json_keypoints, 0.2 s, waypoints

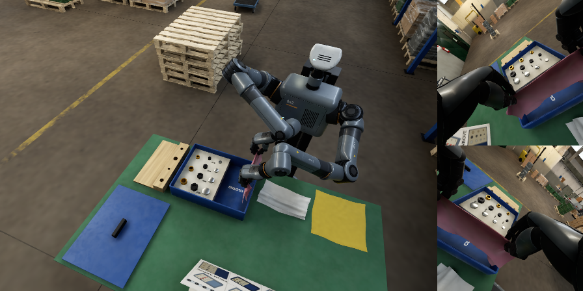R 407 -101 1094, 1 -1 -100, 17 -99 1, 1, tips 17 41 122, 25 62 123, 6 54 125, -13 54 121. L 583 -71 1096, 0 0 -100, -17 98 0, 0, tips 18 -43 124, 25 -59 123, 6 -51 126, -13 -50 121. Base. Camera 1148 80 1985, -58 -31 -76, -51 86 3
{"right": {"points": [406.8, -100.2, 1214.0, 405.7, -90.9, 1093.9, 409.1, -111.1, 1094.1], "thumb": [17.3, 41.0, 122.3], "index": [24.9, 61.6, 123.4], "middle": [5.6, 54.5, 124.8], "ring": [-13.2, 54.4, 121.0]}, "left": {"points": [582.7, -70.7, 1216.0, 580.9, -61.0, 1096.0, 584.4, -80.7, 1096.0], "thumb": [18.1, -42.5, 124.0], "index": [24.6, -58.6, 123.3], "middle": [5.6, -51.4, 125.8], "ring": [-12.8, -49.7, 121.1]}, "base": [0.0, 0.0, 0.000]}

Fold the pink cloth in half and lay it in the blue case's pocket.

{"right": {"points": [407.0, -99.9, 1214.1, 405.9, -91.0, 1094.0, 409.3, -110.7, 1094.2], "thumb": [17.5, 45.9, 120.3], "index": [25.0, 60.1, 123.0], "middle": [5.6, 51.3, 122.7], "ring": [-13.0, 54.5, 121.0]}, "left": {"points": [582.7, -70.6, 1216.0, 581.0, -61.0, 1096.0, 584.5, -80.6, 1096.1], "thumb": [18.4, -53.1, 119.4], "index": [24.1, -57.3, 122.6], "middle": [5.6, -45.7, 123.6], "ring": [-12.6, -50.0, 121.2]}}
